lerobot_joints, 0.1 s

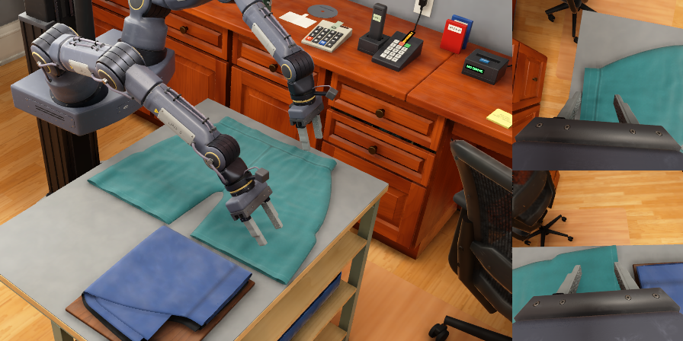R joints 11 68 2 43 -25 26 2, 802 -308 85, 64 -2 -76, -3 -100 0, 61. L joints -12 69 -2 48 -27 50 22, 716 83 86, 32 -1 -95, -3 -100 0, 61. Torso joints 448. Base. Camera 1320 -1353 1189, -37 69 -62, 86 51 6
{"right_j1.pos": 10.7, "right_j2.pos": 68.2, "right_j3.pos": 2.2, "right_j4.pos": 43.5, "right_j5.pos": -25.4, "right_j6.pos": 26.3, "right_j7.pos": 2.2, "right_grip.pos": 55, "left_j1.pos": -11.9, "left_j2.pos": 69.2, "left_j3.pos": -1.8, "left_j4.pos": 48.4, "left_j5.pos": -27.1, "left_j6.pos": 50.0, "left_j7.pos": 21.9, "left_grip.pos": 55, "t1.pos": 447.9, "forward.pos": 0.0, "left.pos": 0.0, "turn_left.pos": 0.0}

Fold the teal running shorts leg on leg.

{"right_j1.pos": 11.5, "right_j2.pos": 72.4, "right_j3.pos": 2.5, "right_j4.pos": 39.0, "right_j5.pos": -25.5, "right_j6.pos": 22.1, "right_j7.pos": 1.8, "right_grip.pos": 55, "left_j1.pos": -11.5, "left_j2.pos": 73.1, "left_j3.pos": -1.7, "left_j4.pos": 43.3, "left_j5.pos": -27.3, "left_j6.pos": 49.4, "left_j7.pos": 20.8, "left_grip.pos": 55, "t1.pos": 447.9, "forward.pos": 0.0, "left.pos": 0.0, "turn_left.pos": 0.0}
